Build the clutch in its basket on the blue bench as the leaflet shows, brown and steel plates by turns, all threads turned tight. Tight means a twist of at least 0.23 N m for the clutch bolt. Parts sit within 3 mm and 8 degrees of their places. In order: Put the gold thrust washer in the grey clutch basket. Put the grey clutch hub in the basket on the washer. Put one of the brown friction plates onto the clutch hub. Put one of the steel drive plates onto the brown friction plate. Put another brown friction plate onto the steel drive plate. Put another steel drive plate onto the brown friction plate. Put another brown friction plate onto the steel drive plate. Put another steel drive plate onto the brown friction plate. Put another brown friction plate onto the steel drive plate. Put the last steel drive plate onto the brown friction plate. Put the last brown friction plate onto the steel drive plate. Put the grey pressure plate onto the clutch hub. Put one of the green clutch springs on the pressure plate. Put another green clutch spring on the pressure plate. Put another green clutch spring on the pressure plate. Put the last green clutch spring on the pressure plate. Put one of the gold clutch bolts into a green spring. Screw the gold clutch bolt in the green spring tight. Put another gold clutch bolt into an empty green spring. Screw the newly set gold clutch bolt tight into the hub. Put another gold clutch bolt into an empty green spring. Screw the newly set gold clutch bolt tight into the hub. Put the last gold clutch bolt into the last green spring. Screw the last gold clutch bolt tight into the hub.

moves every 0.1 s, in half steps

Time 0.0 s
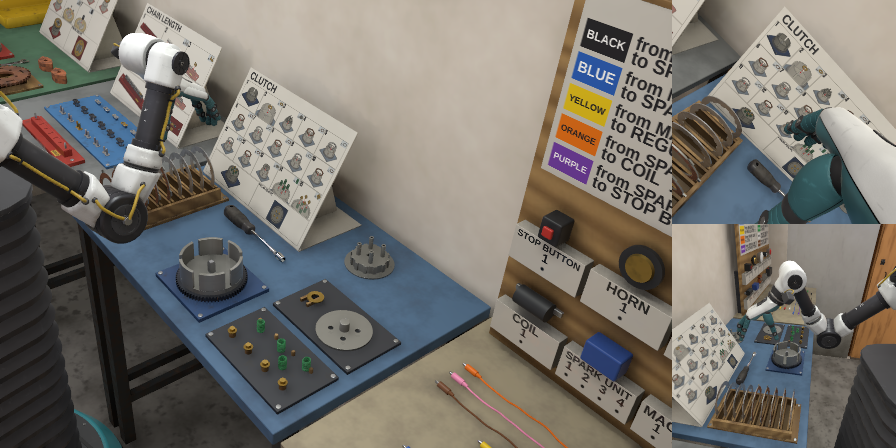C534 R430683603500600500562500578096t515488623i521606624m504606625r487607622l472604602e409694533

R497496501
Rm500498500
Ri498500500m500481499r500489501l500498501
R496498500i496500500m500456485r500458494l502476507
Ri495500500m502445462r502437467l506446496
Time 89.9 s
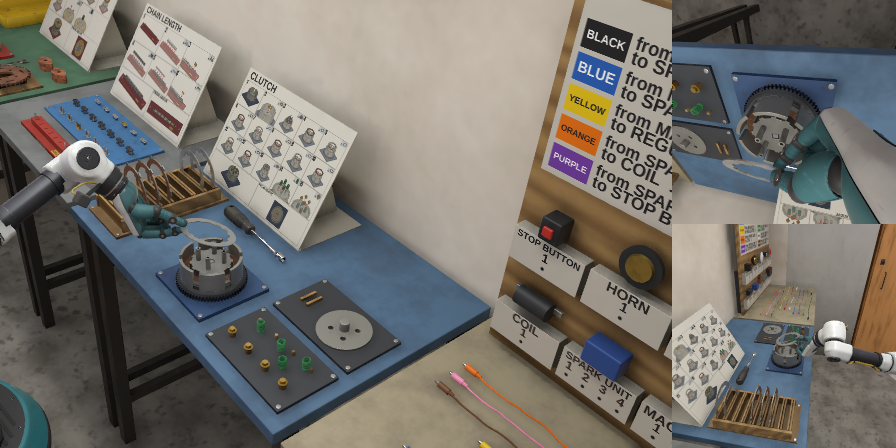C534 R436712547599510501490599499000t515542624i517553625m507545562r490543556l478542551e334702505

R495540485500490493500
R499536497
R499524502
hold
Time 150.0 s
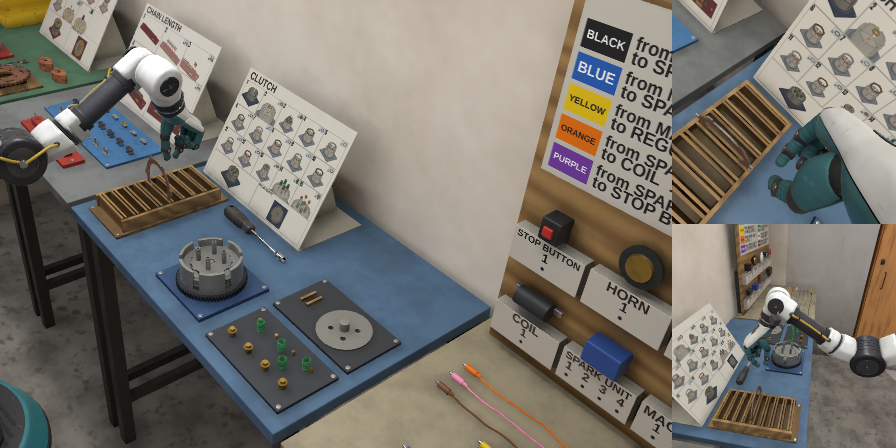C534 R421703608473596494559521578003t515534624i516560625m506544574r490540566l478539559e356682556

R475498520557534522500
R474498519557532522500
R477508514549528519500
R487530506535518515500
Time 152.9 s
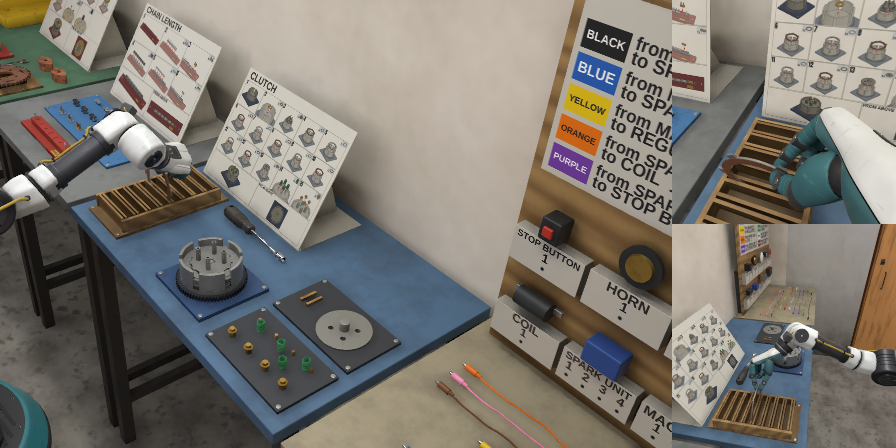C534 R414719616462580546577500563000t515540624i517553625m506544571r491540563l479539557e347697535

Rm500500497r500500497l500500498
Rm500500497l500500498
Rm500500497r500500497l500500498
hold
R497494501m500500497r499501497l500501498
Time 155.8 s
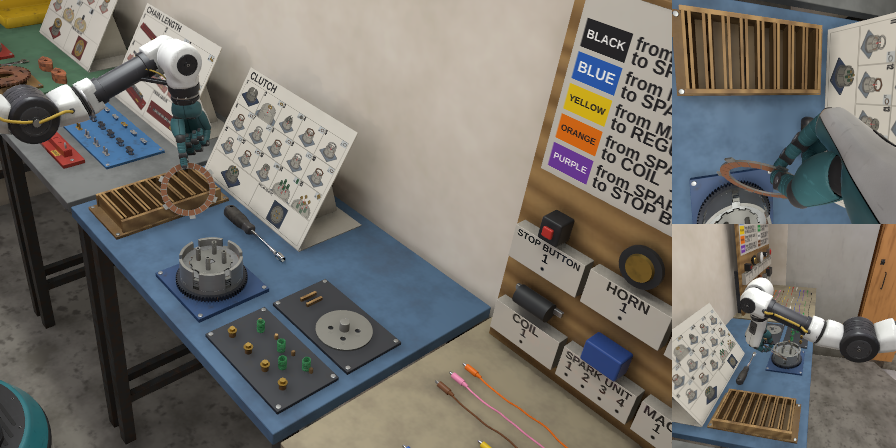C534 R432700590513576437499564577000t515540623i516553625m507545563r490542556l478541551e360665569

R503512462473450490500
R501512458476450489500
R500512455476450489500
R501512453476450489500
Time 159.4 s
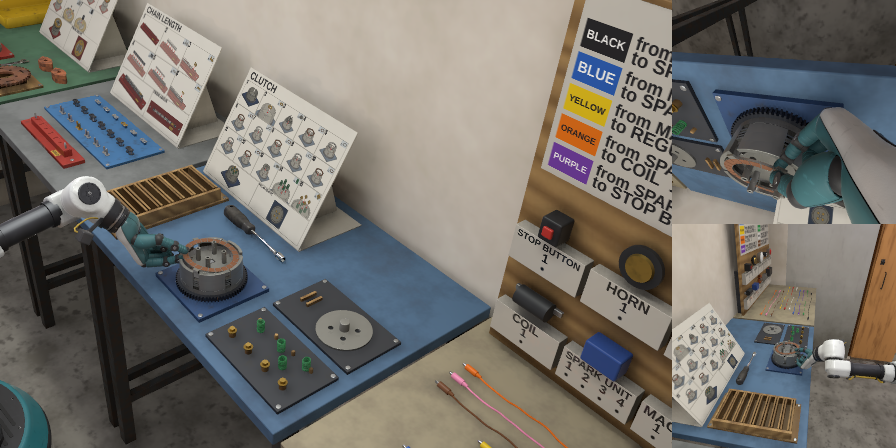C534 R437727547600506501494600503000t515540624i516553625m507545563r490543556l478542551e327705505

R499510502
R499508502
hold
hold
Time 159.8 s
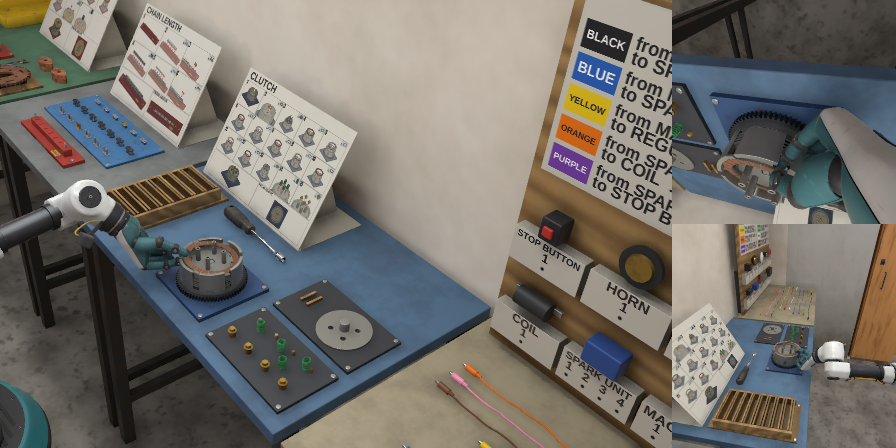C534 R437729547600506501494600503000t515539624i517552625m507545563r490543556l478542551e327706505

R499500502
hold
Rt502507498i501496499
R499496502t500502499i500499499
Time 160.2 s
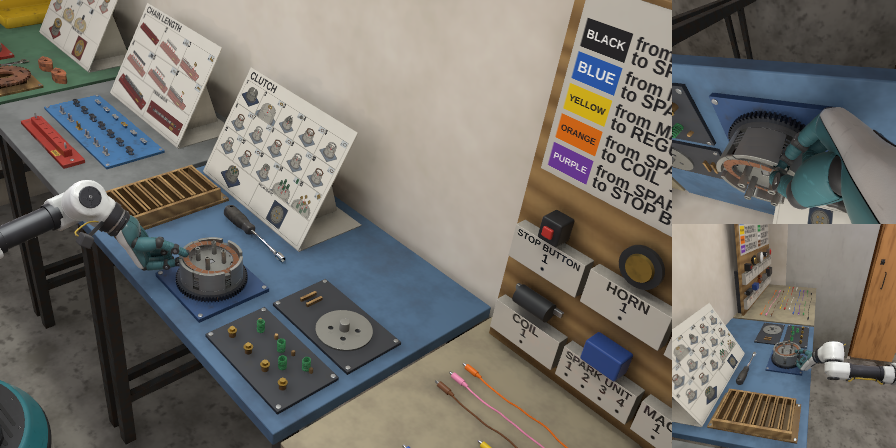C534 R437729547600506501494600503000t516539624i517552625m507545563r490543556l478542551e327706505

Rt500499500i500501500
R499496502
R496496502t500501500
R488496500
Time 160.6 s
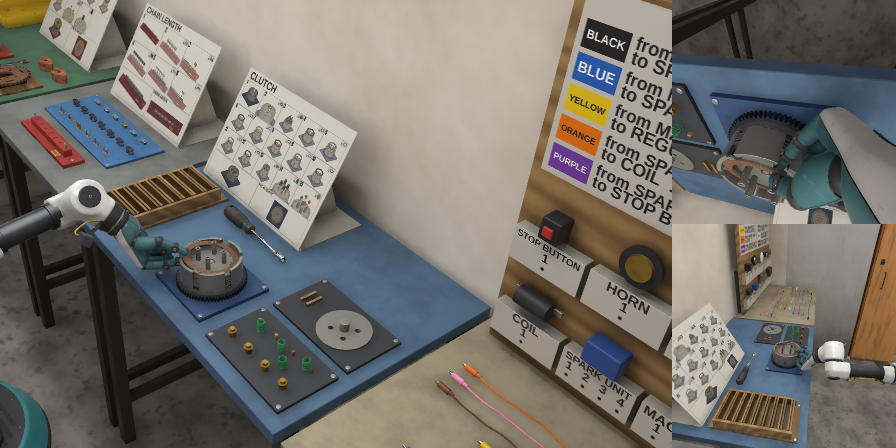C534 R436729547600507501493600503000t515537624i517553625m507545563r490543556l478542551e327706505

R478498498
R469496497i500499500
R467492496t500498499i499502499
R473476497
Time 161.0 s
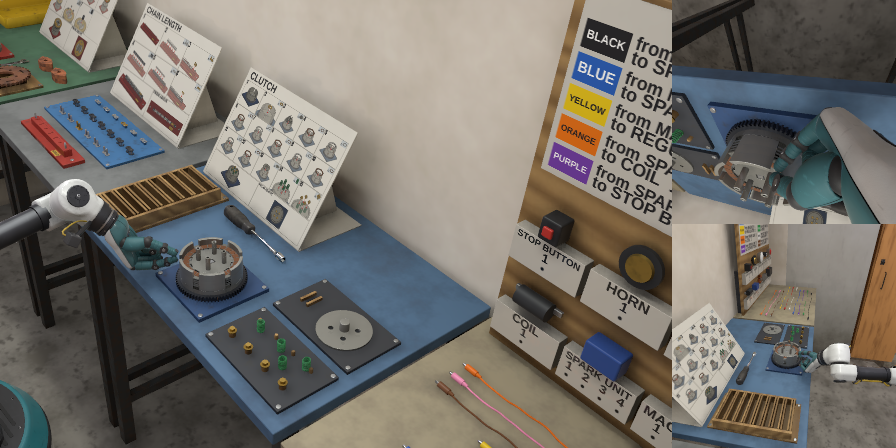C534 R430728546600507501493600503000t515537623i516554624m507545563r490543556l478542551e323706502

R486456500501502498500t500495500i499507500m500499503r500498502l500499502
R497440501507506500500t500487501i499516501m500499504r500499504l500499503
R506434502513514501500t500488501m500498506r500497504l501498505
R516448501527528503500t500491501m500500507r500499506l500499503
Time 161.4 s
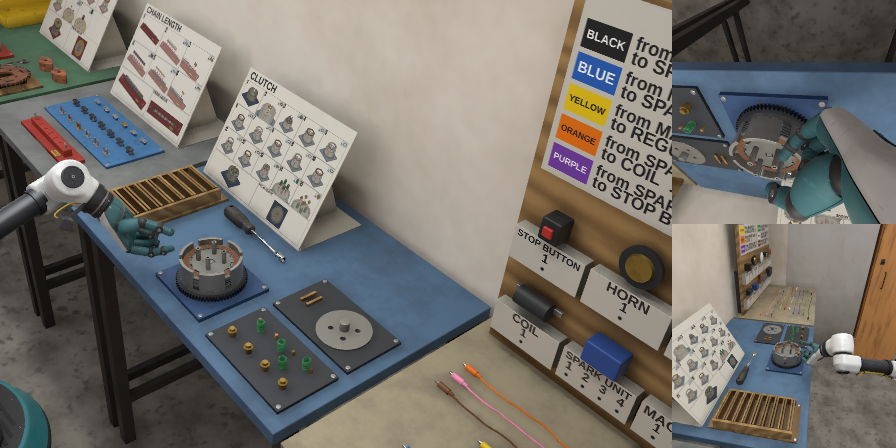C534 R430716545600507494494599511016t515525624i515569625m507543568r490541560l478540555e326704499

R522470502537540505500t500496500r500499503l501498503
R525484502542546505500i500501500m500501505r500500502l501498503
R525484502544548505500m500500502r500500502l501499503
R528484501546550506500m500500502
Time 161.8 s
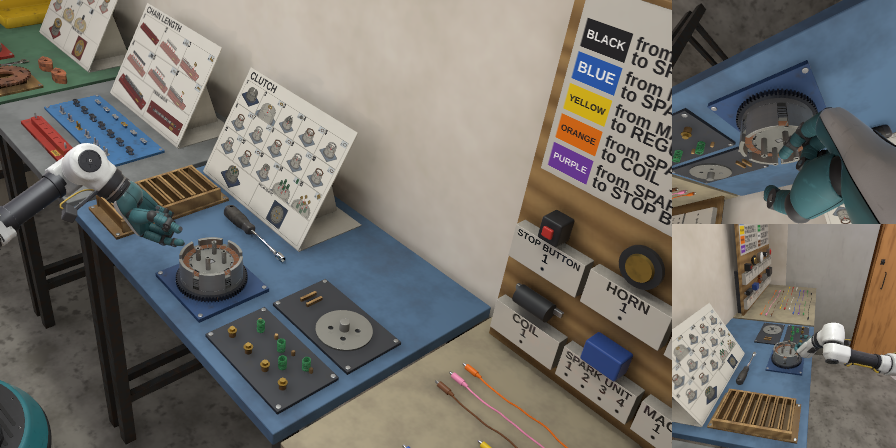C534 R436713544592517465499590543020t515523624i515571625m507543573r490540564l479538558e334703506

R527482498544548505500r500500502
R527482498544548505500r500500502l500500501
R528482497544548505500
R528482497546548506500
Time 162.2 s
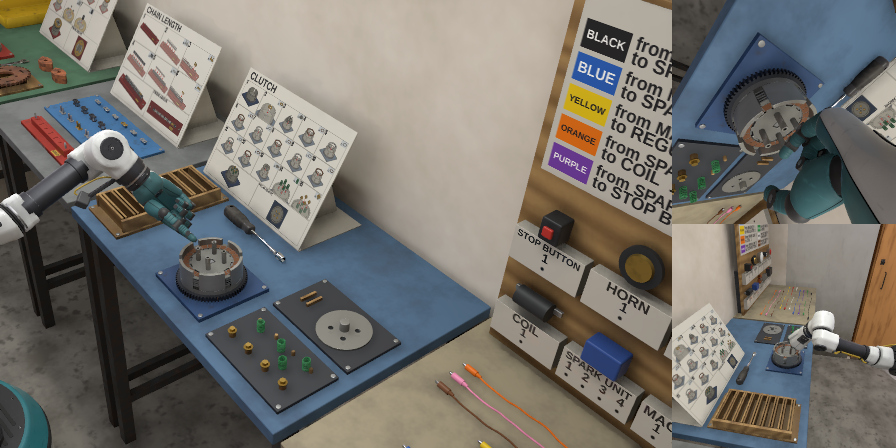C534 R442711543575536444516572567020t515523624i515571625m507543574r490540566l479539560e342699512

R527482496544546505500
R528482494544548505500
R528484494544548505500
R528486494544546505500
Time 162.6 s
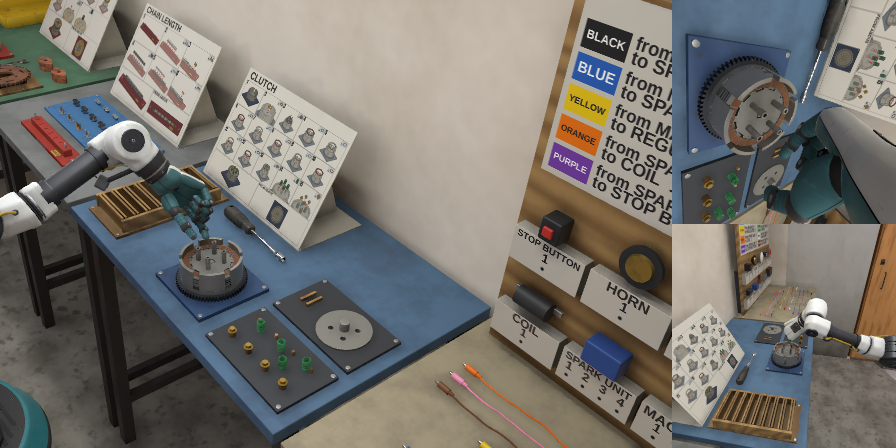C534 R447710541551558437539549578020t515523624i515571625m507543574r490540566l479539560e351693514

R529488492547548504500
R529490492547548504500
R528490489544546505500
R525490490544546505500
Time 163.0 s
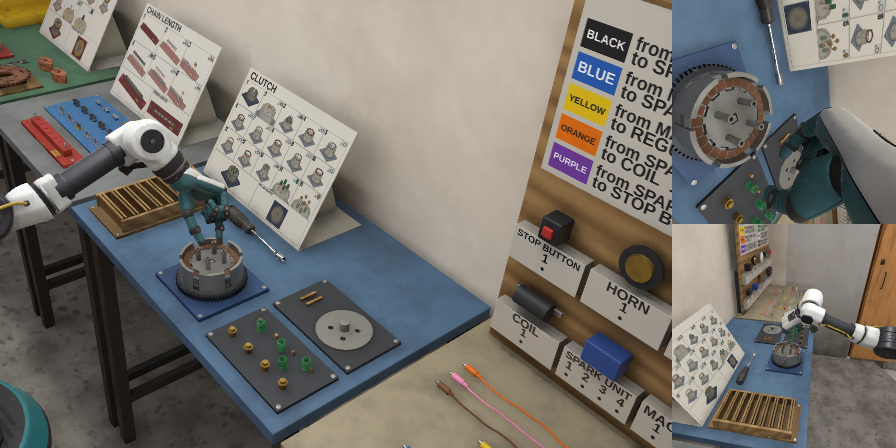C534 R453709539528580446564526572020t515523624i515571625m507543574r490540566l479539560e357687514

R526490488544548505500
R526492488544548505500
R526492488546548503500
R526494486546548503500
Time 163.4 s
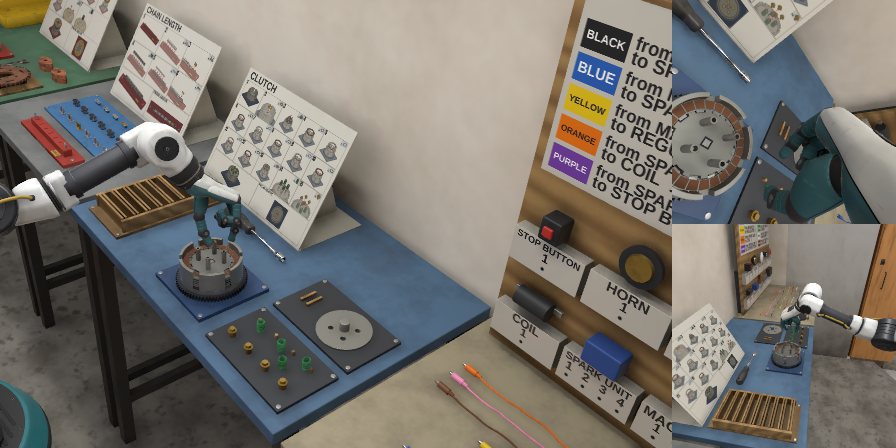C534 R458709538509595469586508550020t515523624i515571625m507543574r490540566l479539560e361681512

R526494486544546505500
R523494486543546504500
R519498488538542503500
R513514491525528502500
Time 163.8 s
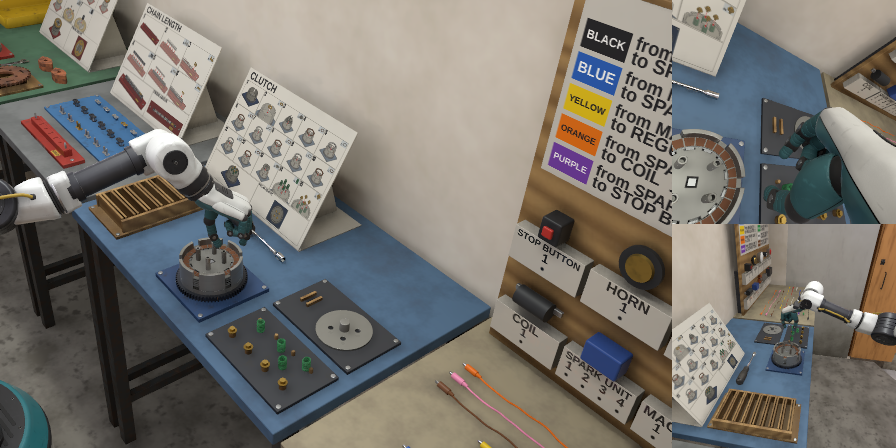C534 R463709536500600497598500522020t515523624i515571625m507543574r490540566l479539560e363678509

R505528496512512500500
R497524501
hold
hold
R497494501500500500500
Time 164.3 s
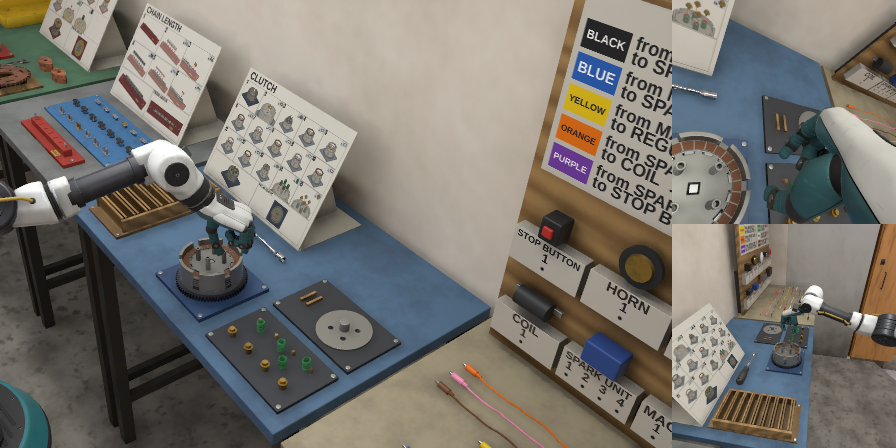C534 R464714536500600500598500520020t515523624i515571625m507543574r490540566l479539560e363678509

R497496501
hold
hold
hold
R496494500
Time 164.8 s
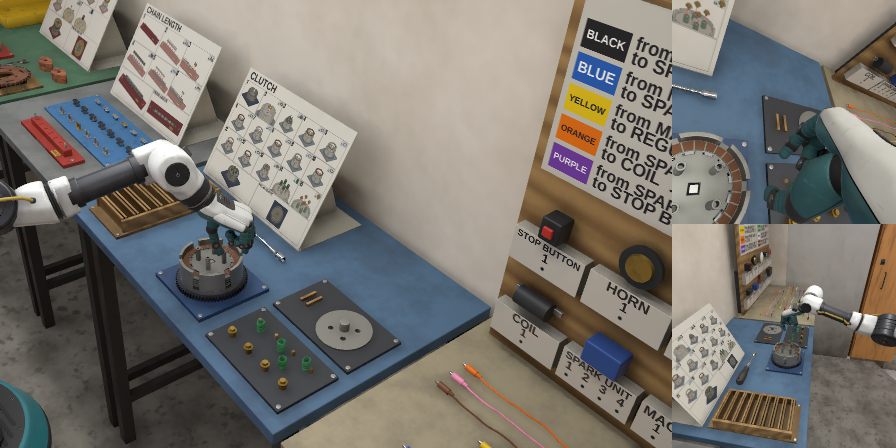C534 R464714536500600500598500520020t515523624i515571625m507543574r490540566l479539560e363678510

R494494498
hold
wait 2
Rt500499501i500502501
Rt500491502i501510502m499501510
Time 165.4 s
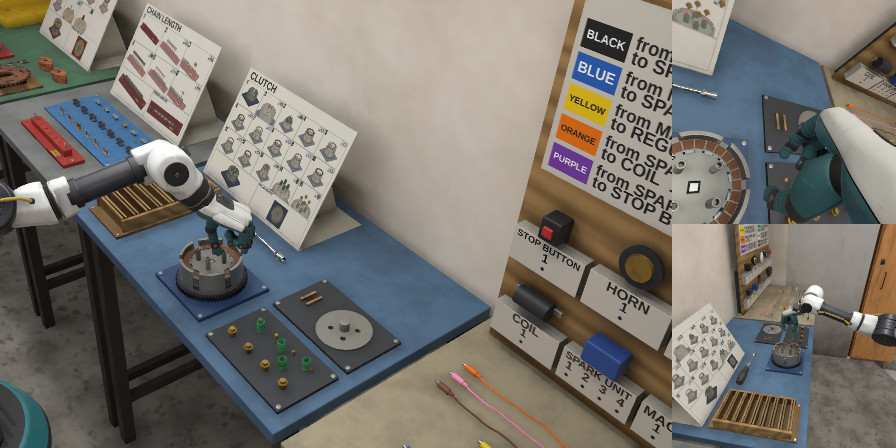C534 R463714536500600500598500520020t515522624i515572625m507543574r490540566l479539560e363678509

Rt500480502i503521502m498514535
Rt500472499i505525500m498539547
Rt500475497i506520498m501558536
Ri505514497m502542515
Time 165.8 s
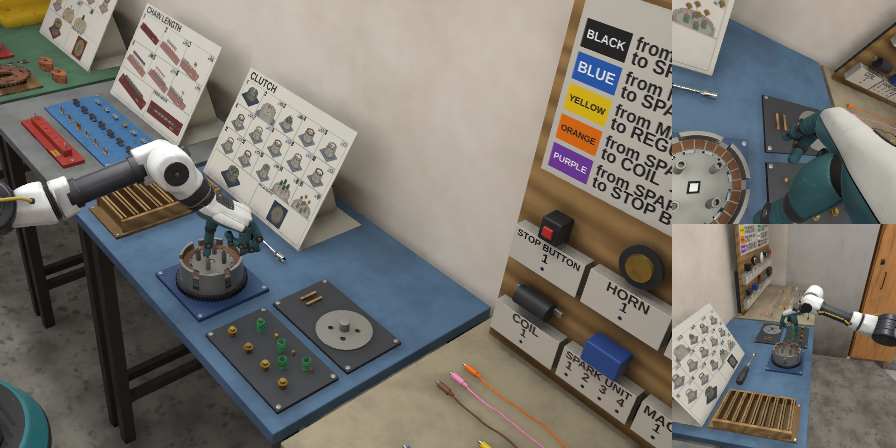C534 R464714536500600500598500520080t515495625i520599626m505580623r490540566l479539560e363678509

Rt500493498m502525502
Rm500511500
Rm500506500
hold
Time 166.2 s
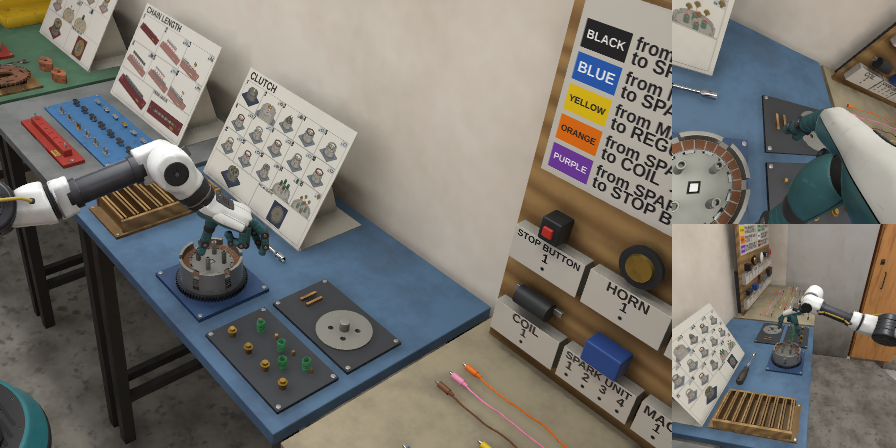C534 R464714536500600500598500520096t515488623i523604625m506606626r490540566l479539560e363678509

B499498501
B497495503
B496491505
B494488507
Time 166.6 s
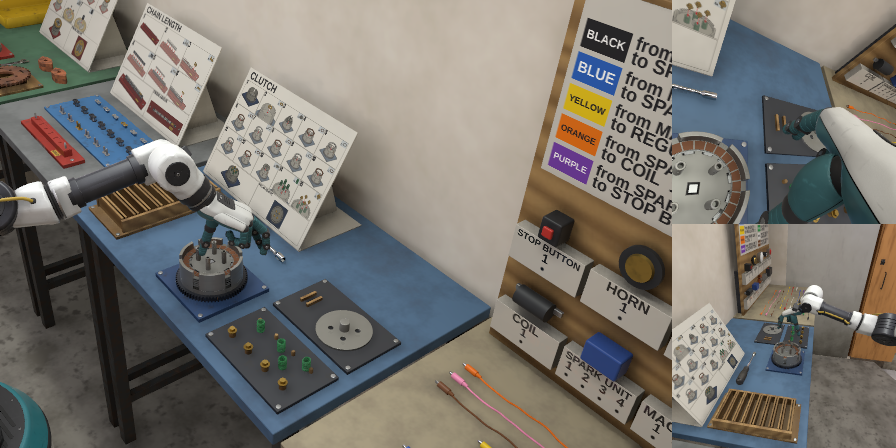C534 R464713536500600500598500520096t515488623i523604625m506606626r490540566l479539560e364678508

B493486508
B491484510
B490481511
B489478512
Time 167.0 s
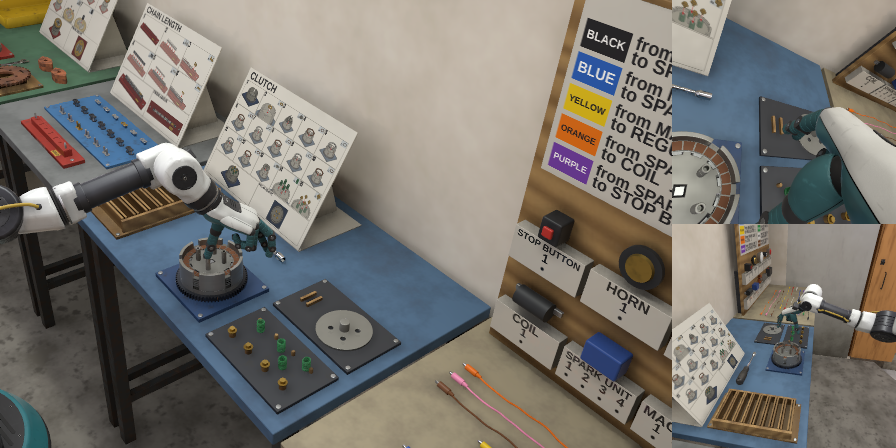C534 R467714534500600500597500523096t515488623i523604625m506606626r490540566l479539560e367678503

B488476514
B487474515
B486471516
B485469518
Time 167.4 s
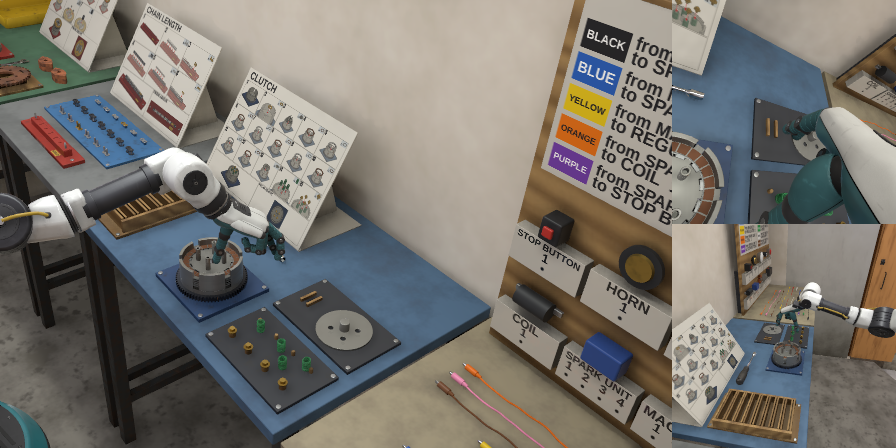C534 R472714531500600500596500527096t515488623i523604625m506606626r490540566l479539560e374678496

B484467519
B483466520
B483464520
B482462522
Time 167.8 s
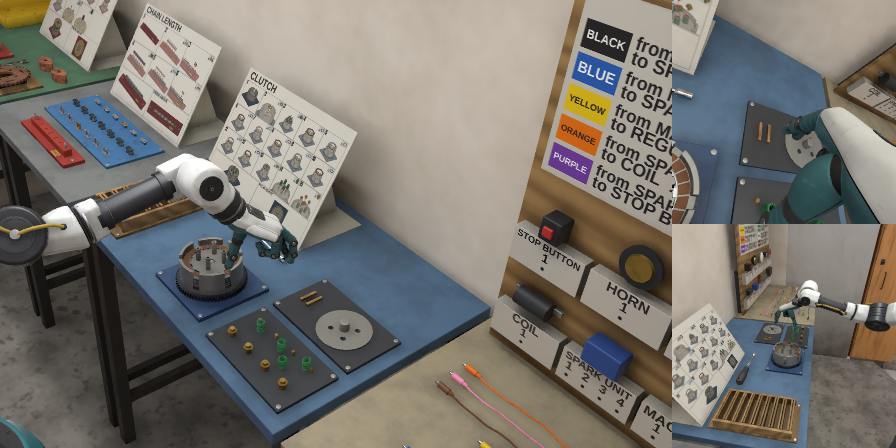C534 R479713528500600500594500533096t515488623i523604625m506606626r490540566l479539560e383678488

B481462522
B480461523
B481460523
B480459523
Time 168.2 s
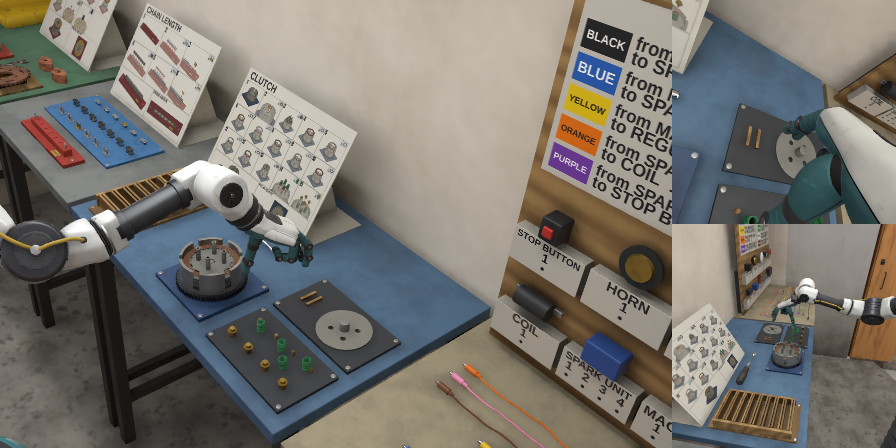C534 R486713525500600500592500539096t515488623i523604625m506606626r490540566l479539560e393678479

B480459523
B480458524
B480459524
B479459524
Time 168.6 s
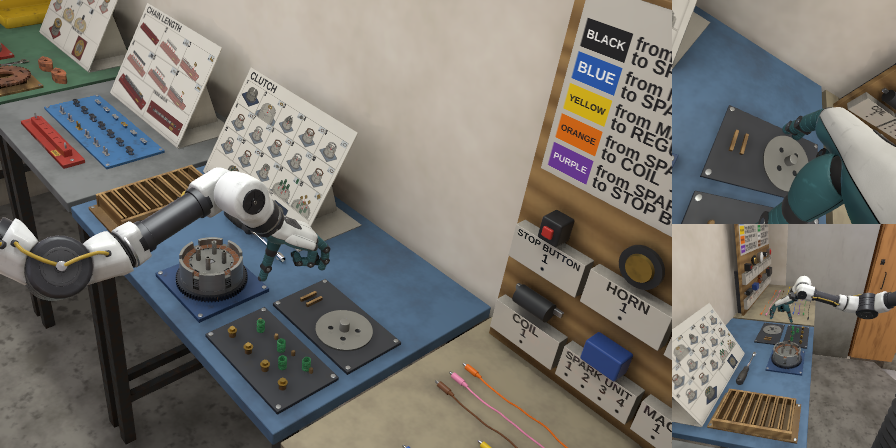C534 R495714522500600500589500545096t515488623i523604625m506606626r490540566l479539560e405678470

B480459524
B480459523
B481460523
B482462522
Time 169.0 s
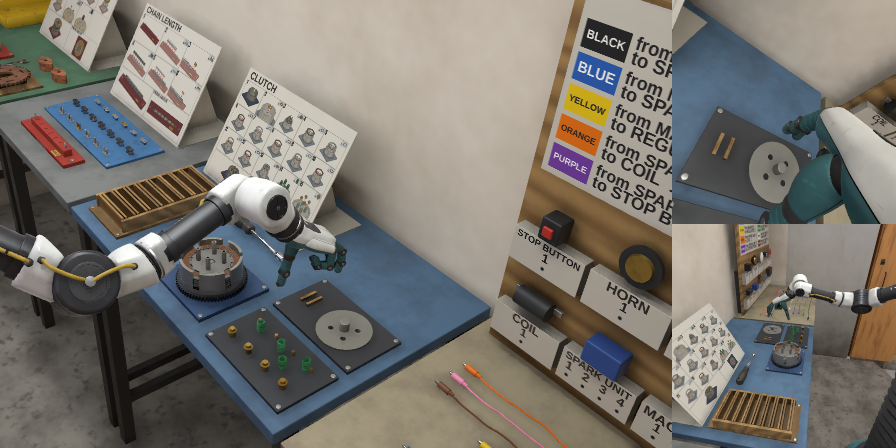C534 R503714520500600500586500551096t515488623i523604625m506606626r490540566l479539560e417678462

B482463521
B482464521
B483466520
B484467519
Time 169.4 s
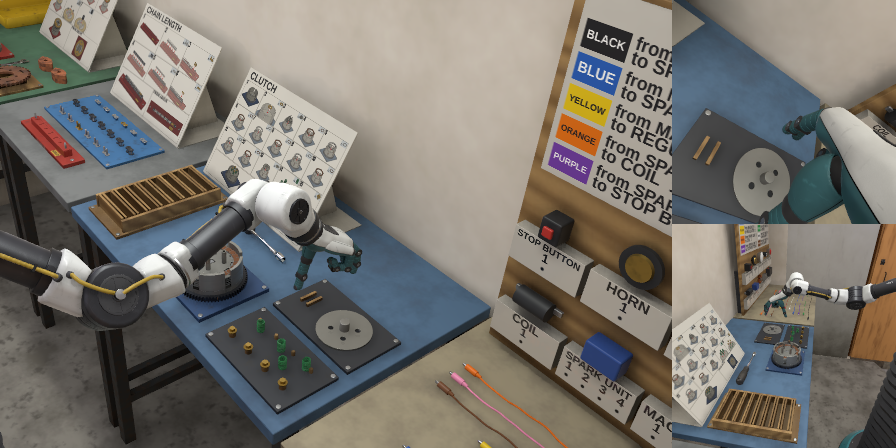C534 R510714519500600500582500557096t515488623i523604625m506606626r490540566l479539560e428678455

B485469518
B486472516
B487474515
B488476514
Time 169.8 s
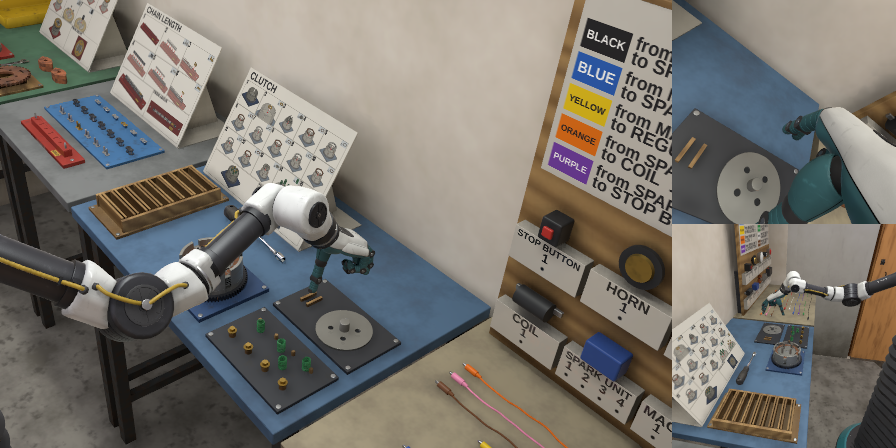C534 R517714519500600500579500561096t515488623i523604625m506606626r490540566l479539560e438678451

B489478512
B490481511
B492484510
B493486508
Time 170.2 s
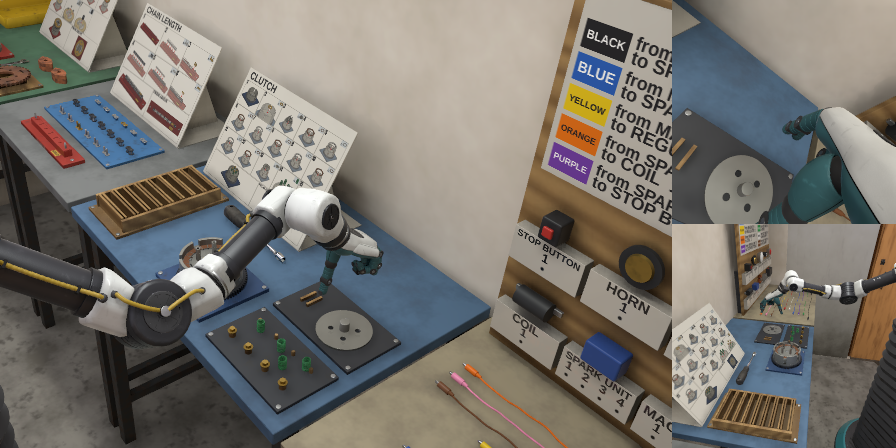C534 R521714518500600500577500563096t515488623i523604625m506606626r490540566l479539560e444678448

B494488506
B496492505
B498495503
hold
